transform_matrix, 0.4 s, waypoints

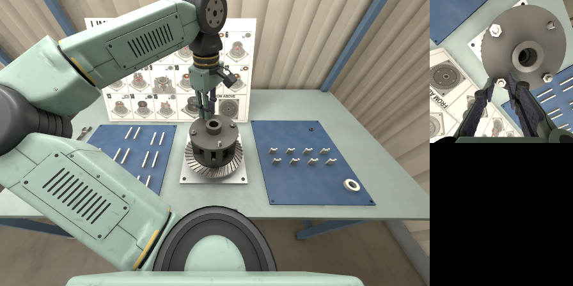R 613 21 165, 0 0 -100, -81 58 0, 27. Base. Head 0 50. Camera 233 0 458, 64 0 -77, 0 -100 0
matrix: -0.580 -0.815 0.001 0.613 -0.815 0.580 0.000 0.021 -0.001 -0.001 -1.000 0.165; gripper: 0.027
base: 0.000 0.000 0.000
head: 0.001 0.873

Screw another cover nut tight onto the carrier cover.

matrix: 0.309 -0.951 -0.001 0.613 -0.951 -0.309 0.003 0.021 -0.003 0.000 -1.000 0.165
